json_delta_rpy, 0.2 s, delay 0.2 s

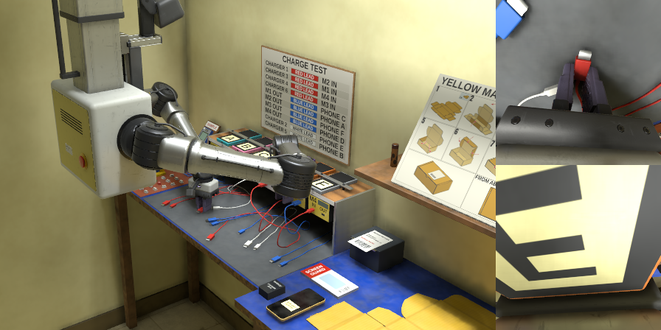R 501 -214 951, 0 0 -100, 0 -100 0, 27. L 372 70 839, 0 0 -100, -37 93 0, 15. Camera -680 -1661 1854, 54 75 -39, 81 -58 0

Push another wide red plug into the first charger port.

{"left": {"position": {"x": -0.5, "y": -4.5, "z": 42.4}, "rotation": {"roll": 0.0, "pitch": -0.1, "yaw": 14.0}, "grip": 0.00}}
